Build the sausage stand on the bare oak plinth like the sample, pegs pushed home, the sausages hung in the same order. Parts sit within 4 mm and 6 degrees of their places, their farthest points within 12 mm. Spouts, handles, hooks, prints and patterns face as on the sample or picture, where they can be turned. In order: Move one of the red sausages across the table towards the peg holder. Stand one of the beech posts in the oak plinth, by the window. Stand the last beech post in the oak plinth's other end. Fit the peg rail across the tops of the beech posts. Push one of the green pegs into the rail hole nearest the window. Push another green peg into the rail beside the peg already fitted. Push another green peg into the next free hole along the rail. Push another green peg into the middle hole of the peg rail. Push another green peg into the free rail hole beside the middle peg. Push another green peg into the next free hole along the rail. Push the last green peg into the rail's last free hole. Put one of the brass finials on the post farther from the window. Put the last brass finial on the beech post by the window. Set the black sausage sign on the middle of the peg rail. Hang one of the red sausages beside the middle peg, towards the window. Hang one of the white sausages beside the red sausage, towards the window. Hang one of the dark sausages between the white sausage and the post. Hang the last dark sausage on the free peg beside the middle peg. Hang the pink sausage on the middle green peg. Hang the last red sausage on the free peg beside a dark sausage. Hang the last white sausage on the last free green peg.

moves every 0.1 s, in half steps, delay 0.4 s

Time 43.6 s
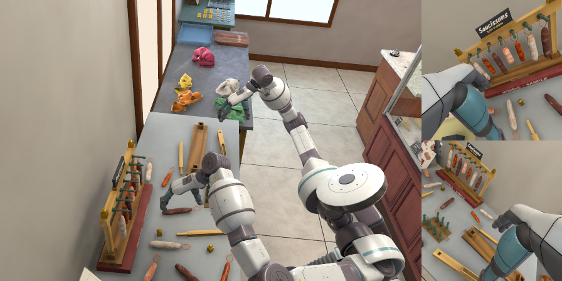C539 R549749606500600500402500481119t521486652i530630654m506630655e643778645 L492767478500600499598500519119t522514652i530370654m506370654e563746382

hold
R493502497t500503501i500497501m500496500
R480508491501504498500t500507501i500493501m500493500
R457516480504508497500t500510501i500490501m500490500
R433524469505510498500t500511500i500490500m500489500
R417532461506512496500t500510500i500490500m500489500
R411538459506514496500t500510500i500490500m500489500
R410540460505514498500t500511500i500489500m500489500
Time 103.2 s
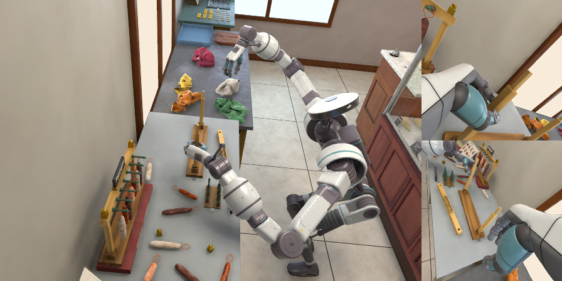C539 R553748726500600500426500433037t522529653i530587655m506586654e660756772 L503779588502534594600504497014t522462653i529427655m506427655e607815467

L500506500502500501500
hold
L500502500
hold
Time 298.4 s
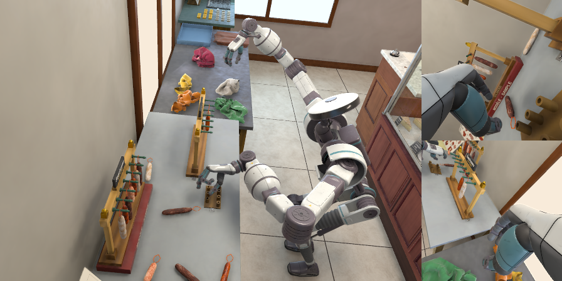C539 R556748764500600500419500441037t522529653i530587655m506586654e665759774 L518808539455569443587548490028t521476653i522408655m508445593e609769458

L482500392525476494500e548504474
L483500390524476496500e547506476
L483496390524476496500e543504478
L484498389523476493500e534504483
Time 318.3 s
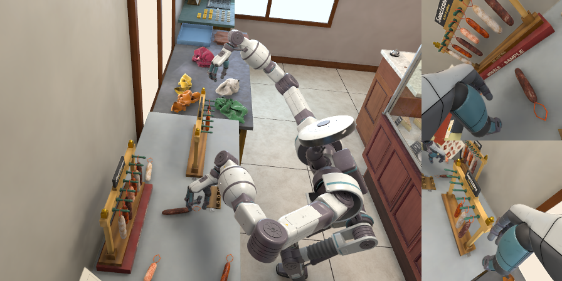C539 R531748710500600500420500440037t522529653i530587655m506586654e640759721 L508807508499593464594513532028t521476653i522409655m509445593e568750426

L491508491511466501500e490502511
L488508497510466502500e491492515
L485508500509464504500e492476523
L483504503509464504500e488482525
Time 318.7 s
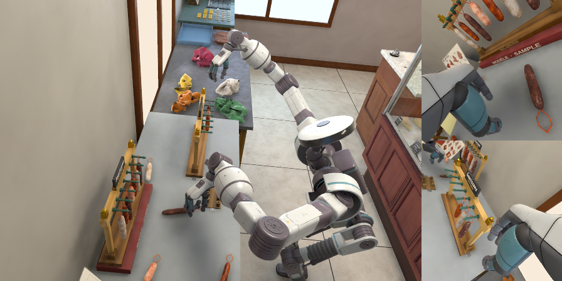C539 R531748710500600500420500440037t522529653i530587655m506586654e640759721 L508810504508597476581508559028t521476653i522409655m509445593e569747427

L481500507507464503500e485484528
L482502511506466505500e484478534
L478500514506464507500e484474539
L476498518504464506500e482468547
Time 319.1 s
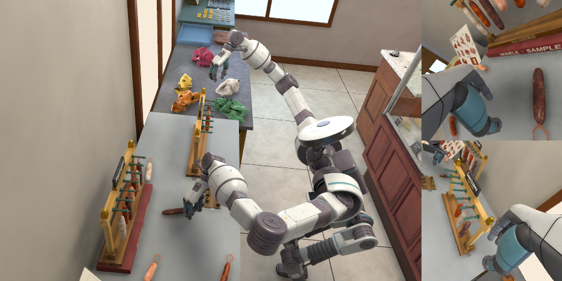C539 R531748710500600500420500440037t522529653i530587655m506586654e640759721 L505811504510598486563504578028t521476653i522409655m509445593e567745430

L473496520504464506500e481470551
L470494526502464505500e475484553
L469496528502462505500e473496554
L469496529501462507500e476484561
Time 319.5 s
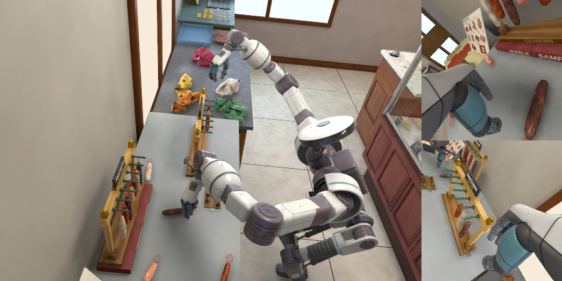C539 R531748710500600500420500440037t522529653i530587655m506586654e640759721 L501811506509599494539502592028t521476653i522409655m509445593e564741437

L469496529501462507500e479478563
L470490532501462507500e479488559
L470496530501464507500e481488560
L476508524500470504500e486482558
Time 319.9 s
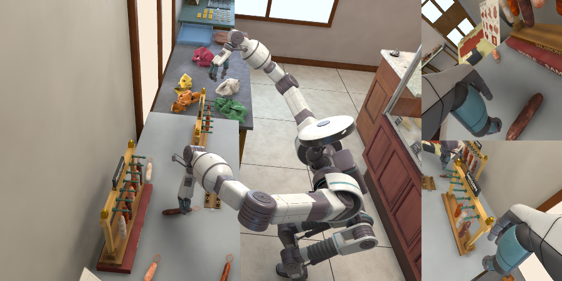C539 R531748710500600500420500440037t522529653i530587655m506586654e640759721 L494810512506600498513501599028t521476653i522409655m509445593e559737448

L481518518500478504500
L489522510501488503500
L496522503
L501512498
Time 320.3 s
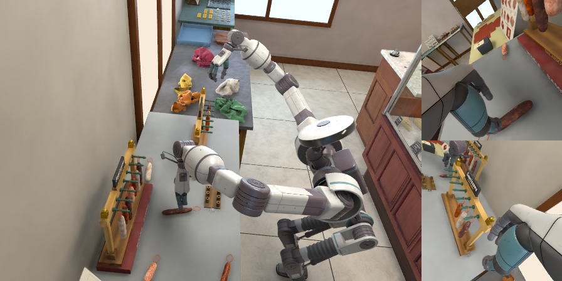C539 R531748710500600500420500440037t522529653i530587655m506586654e640759721 L488809519501600500486500599028t521476653i522409655m509445593e555733461

L501504498
L500500500
hold
hold
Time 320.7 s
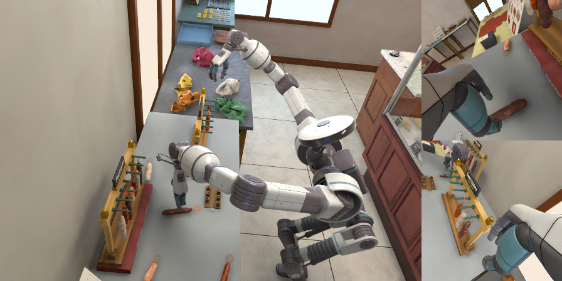C539 R531748710500600500420500440037t522529653i530587655m506586654e640759721 L486813521500600500478500598028t521476653i522409655m509445593e552734466

hold
L500504500
L500512500
L500522500
L501532498
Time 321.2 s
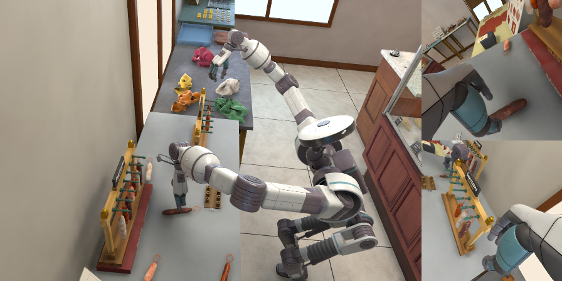C539 R531748710500600500420500440037t522529653i530587655m506586654e640759721 L486814520500600500478500598028t521476653i522409655m509445593e552734466

L501536498e495512502
L501538498t500498500i500502500
L500536500t500495500i500505500
L501532498
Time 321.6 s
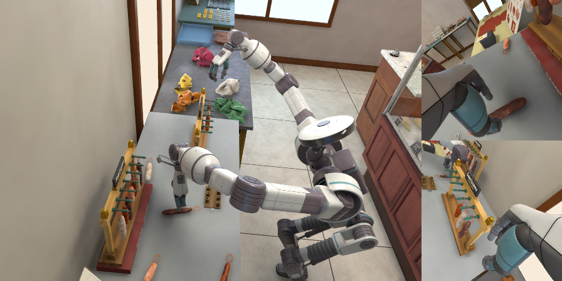C539 R531748710500600500420500440037t522529653i530587655m506586654e640759721 L486816520500600500478500598028t521476653i522409655m509445593e552736466

L501520498t500496500i501506500
L500508500499500502500t500496500i501506500
L500502500i501506500
Lt500496500i500505500
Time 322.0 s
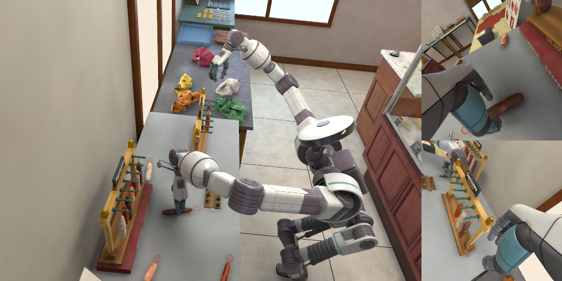C539 R531748710500600500420500440037t522529653i530587655m506586654e640759721 L486824520500600500478500598025t521474653i522410655m509445593e551739466

Lt500496500i500505500
Lt500496500i501505500
Lt500496500i501506500
Lt500499499i500502499
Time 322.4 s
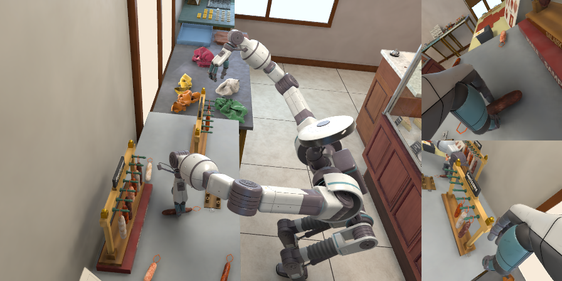C539 R531748710500600500420500440037t522529653i530587655m506586654e640759721 L486827520499600500478500598017t521469653i523418655m509445593e550740466

Lt500495498i500505498m500500498
Lt501490497i501508497m500501496
Lt501489498i502509498
Lm500500496
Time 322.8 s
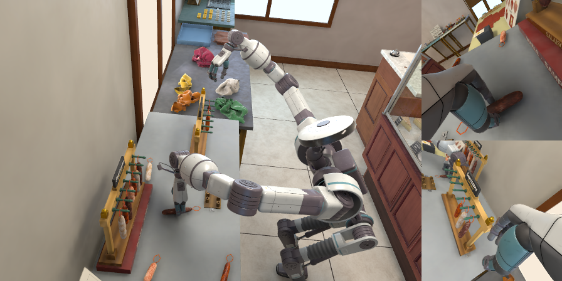C539 R531748710500600500420500440037t522529653i530587655m506586654e640759721 L486827520499600500478500598012t522466653i524422655m509445593e550740466

Li501509497m500500496
Li501511497m500500496
L500496500t501490498m500500496
L500486500
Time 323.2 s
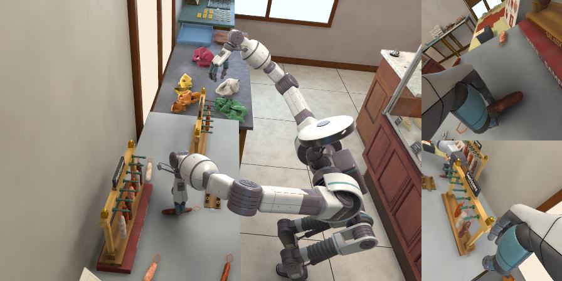C539 R531748710500600500420500440037t522529653i530587655m506586654e640759721 L486827520499600500478500598009t522465652i524423655m509446589e550740466

L500472500m500500496
L502456501e509476500
L505450503498506499500m500500496e512472499
L511456505497514496500e511472501
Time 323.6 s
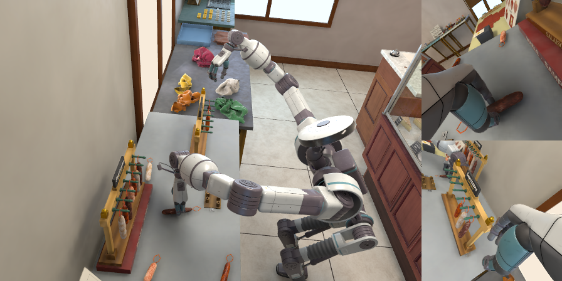C539 R531748710500600500420500440037t522529653i530587655m506586654e640759721 L486827520499600500478500598009t522464653i524424655m509446585e550740466

L518470508495524496500m500499498e512472499
L524482511495532496500
L527490513494536495500
L529492514494536495500
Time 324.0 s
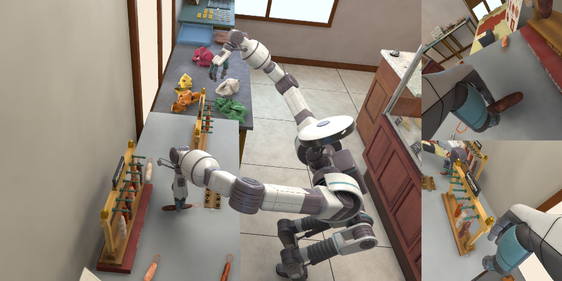C539 R531748710500600500420500440037t522529653i530587655m506586654e640759721 L486819520499600499480501598009t522464653i524424655m509446581e552736466

L529492514494538495500
L529492514494538495500
L529490514494536495500e515476492
L530492512494536493500e515478492
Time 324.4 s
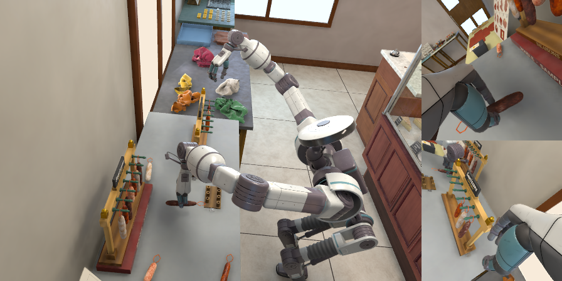C539 R531748710500600500420500440037t522529653i530587655m506586654e640759721 L491814522502600495501505600009t522464653i524424655m509445579e554731465

L530492512494538493500e515482487
L530492512495538496500e514484484
L529492514495538496500e515482487
L529492514494536495500
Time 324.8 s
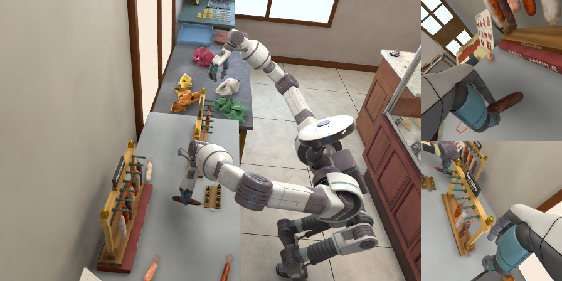C539 R531748710500600500420500440037t522529653i530587655m506586654e640759721 L497813524504599489528509595009t522464653i524424655m509445579e557727463

L530492516494536495500
L531490519494536495500
L530492521494538495500
L531492523493538497500
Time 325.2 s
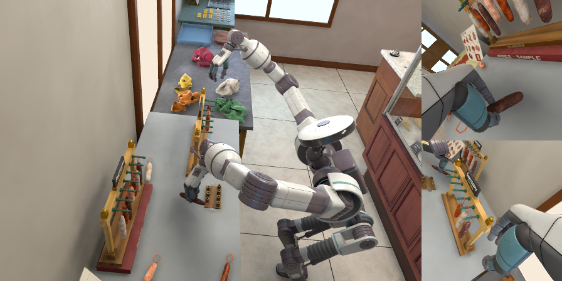C539 R531748710500600500420500440037t522529653i530587655m506586654e640759721 L503811527504599484554511583009t522464653i524424655m509445579e560723460

L531492528490536498500e499506493
L533492533490534498500e493514497
L531492537490534498500e496502503
L531490539489536499500e502486514
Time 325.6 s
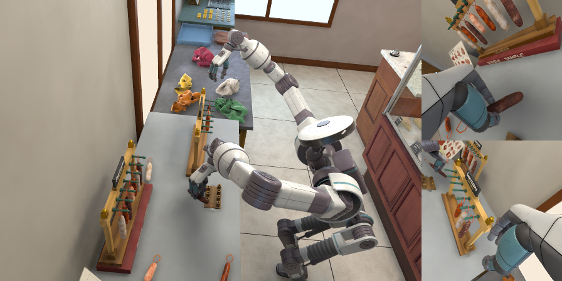C539 R531748710500600500420500440037t522529653i530587655m506586654e640759721 L509810530503598478572513568009t522464653i524424655m509445579e562721458

L532490544489536499500e502480523
L533492547489534499500e497490525
L534492551487534500500e485512524
L533492553486534502500e483512527
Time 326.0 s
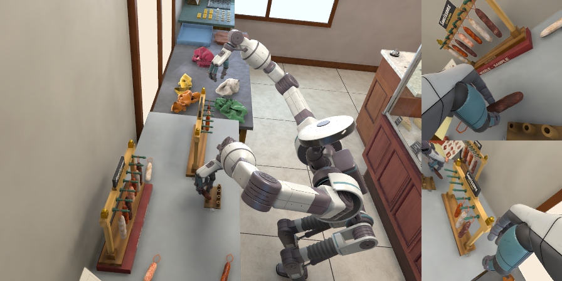C539 R531748710500600500420500440037t522529653i530587655m506586654e640759721 L516808537497595470589516542009t522464653i524424655m509445579e562722458

L532490555486534502500
L532490559485534504500
L534490564484534506500
L533490566484534506500e500476562
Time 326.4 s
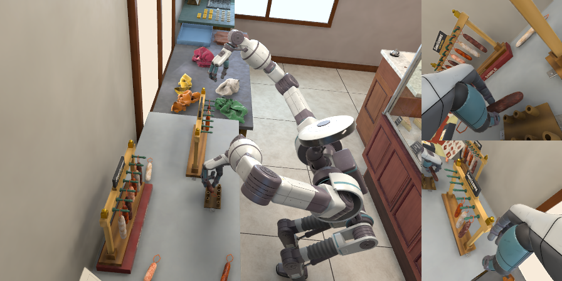C539 R531748710500600500420500440037t522529653i530587655m506586654e640759721 L523806546488592463597519516009t522464653i524424655m509445579e561720463

L529492566483532508500e502474567
L528492564482532509500e490498559
L525492565484532510500e481520551
L522494561484530510500e476530546
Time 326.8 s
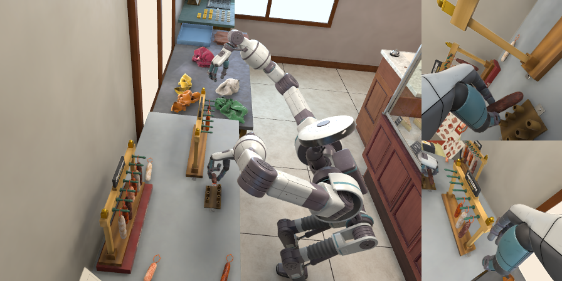C539 R531748710500600500420500440037t522529653i530587655m506586654e640759721 L529804558475587457597522489009t522464653i524424655m509445579e559718473

L520492560483530512500e482524549
L521492558482530514500
L520492556482530516500e501496554
L518494555482530516500e494510546
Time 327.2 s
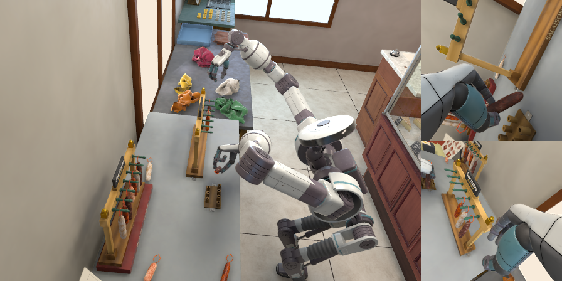C539 R531748710500600500420500440037t522529653i530587655m506586654e640759721 L534802572459578453590525464009t522464653i524424655m509445579e557717486

L515494553482528516500e494510541
L510494549482528516500e497506539
L509494546481528518500e493514530
L510494544483528518500e491518524
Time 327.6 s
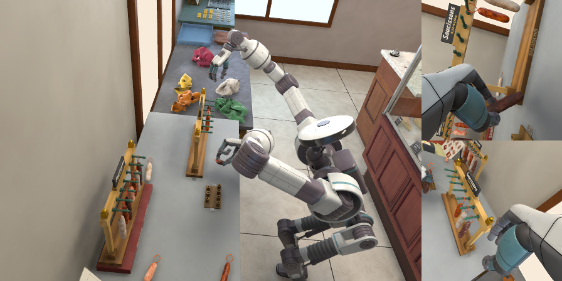C539 R531748710500600500420500440037t522529653i530587655m506586654e640759721 L538800585442567454577527442009t522464653i524424655m509445579e555718497

L506494543482528520500e485530517
L503494541482528520500e480542510
L501496540484528521500e483536508
L500496538484526521500t502489497i501509497e485532504
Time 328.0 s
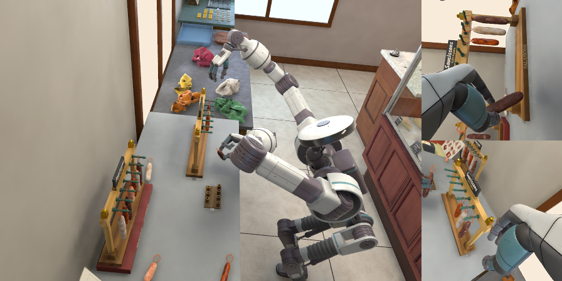C539 R531748710500600500420500440037t522529653i530587655m506586654e640759721 L540798596426553459560525424009t522464653i524424655m509445579e554721505

L500496538483526523500e483536499
L498494537483528523500e484538492
L498494537483528523500e487528490
L499494535484528521500e486534482
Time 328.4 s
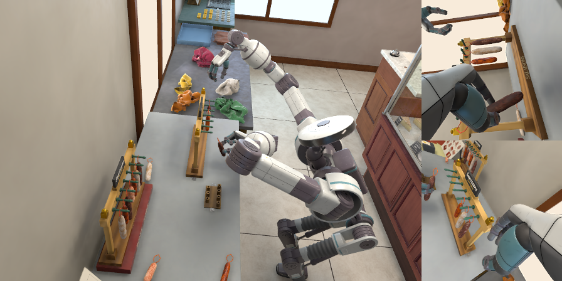C539 R531748710500600500420500440037t522529653i530587655m506586654e640759721 L540796605412536470540521411009t522464653i524424655m509445579e550728508

L497494534484526521500e485538480
L495494535484526521500e490524480
L487496532484524519500e494514480
L476496522490518513500e492524470
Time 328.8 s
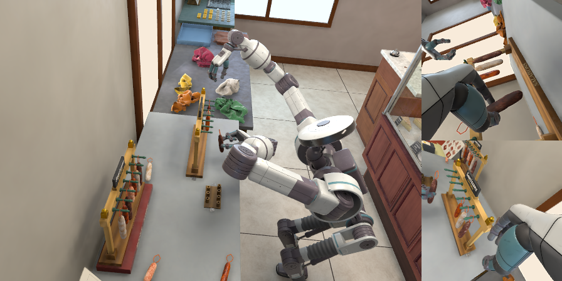C539 R531748710500600500420500440037t522529653i530587655m506586654e640759721 L540794614403518484519514403009t522464653i524424655m509445579e547735508

L470498512495510506500e490530469
L471498506e493520477
L481500502499502502500
hold
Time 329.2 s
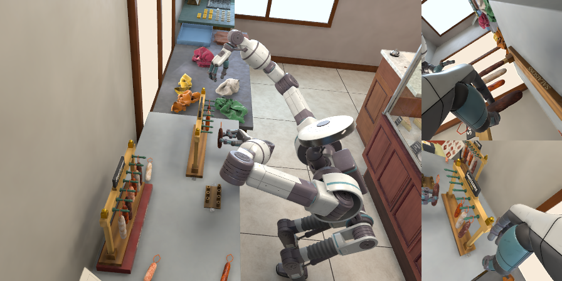C539 R531748710500600500420500440037t522529653i530587655m506586654e640759721 L538792622400502501500503400009t523463653i524424655m509445579e545741505

L500500500
hold
hold
L497500501498504499500
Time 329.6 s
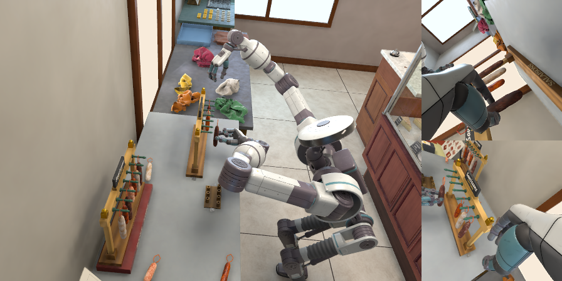C539 R531748710500600500420500440037t522529653i530587655m506586654e640759721 L533792624400500505495500400009t523463653i524423655m509445579e544745500

L493498501498506499500
L484498501498506499500
L474500503498506499500
L463500503e501496478
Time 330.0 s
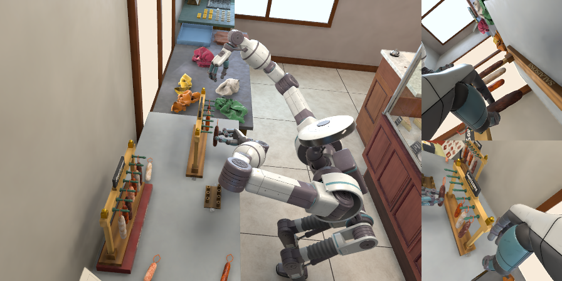C539 R531748710500600500420500440037t522529653i530587655m506586654e640759721 L533792624400499505495500400009t523463653i524423655m509445579e544745500

L457500502e501498483
L459502503t500491498e500502487
L466504502e498506486
L476508500e499506493
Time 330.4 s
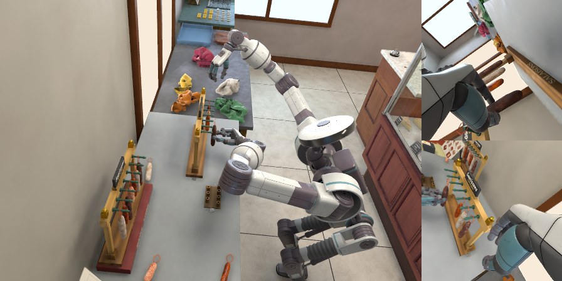C539 R531748710500600500420500440037t522529653i530587655m506586654e640759721 L529792625400500510490498400009t523463653i524423655m509445579e544745496

L485514500
L493512501
L497508501
hold
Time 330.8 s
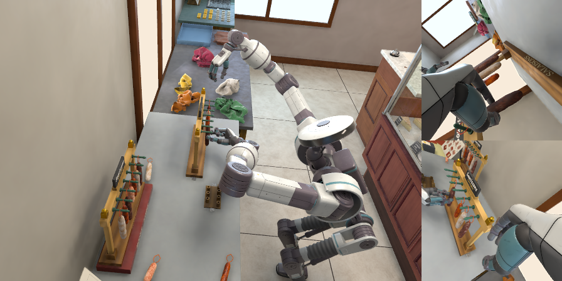C539 R531748710500600500420500440037t522529653i530587655m506586654e640759721 L521792626400500510490498400009t522464653i524424655m509445579e544745494

hold
hold
L500502500t501495499i501505499
L501502498t501500500i500501500
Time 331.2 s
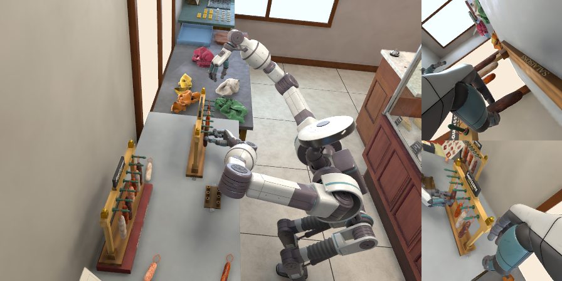C539 R531748710500600500420500440037t522529653i530587655m506586654e640759721 L519795626400500510490498401009t522464653i524424655m509445579e543747493

Lt500501500i500499500
L500502500
Lt500501500i500499500
Li500499500
L507500499t500504500i499496500
L520500496
L537500495t500502500i499496500m500501503e501496512
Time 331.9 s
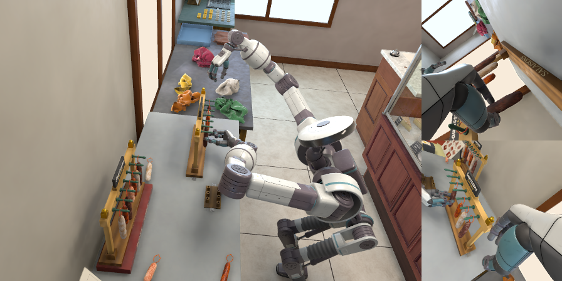C539 R531748710500600500420500440037t522529653i530587655m506586654e640759721 L519795625400500510490498401012t522466653i523422655m509445579e543747493

L551500491t500499500i500498500m500500507e501494512
L544498476500494496500t500502500i499496500m500501510e503490504
L527498457501486489500t500506500i499493500m500502506e502494490
L503494433503478484500t500510500i499490500m500502505e504496469
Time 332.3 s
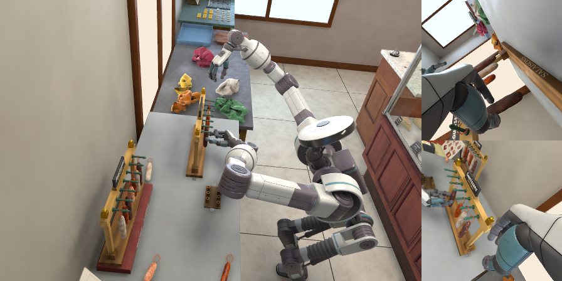C539 R531748710500600500420500440037t522529653i530587655m506586654e640759721 L521795625400500510490498401016t521469653i523419655m509445579e543747493

L484492415504474482500t500507500m500500503e507492448
L473492406503472479500m499499504e511490439
L472494405502470477500e512494437
L472492405504468478500m500499502e512494433
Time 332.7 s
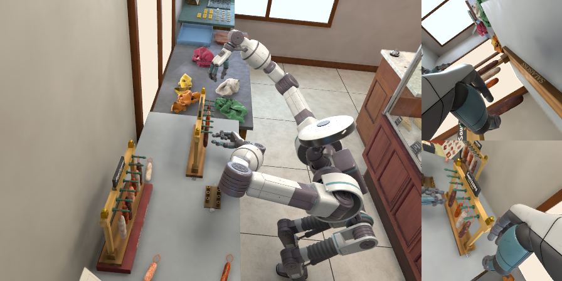C539 R531748710500600500420500440037t522529653i530587655m506586654e640759721 L530795620400503506494499400020t521471653i522414655m509446588e544746493

L472498405505470476500e514504432
L467496405507470477500e517502426
L465498404506472478500e520502423
L465500404508472479500e523504422
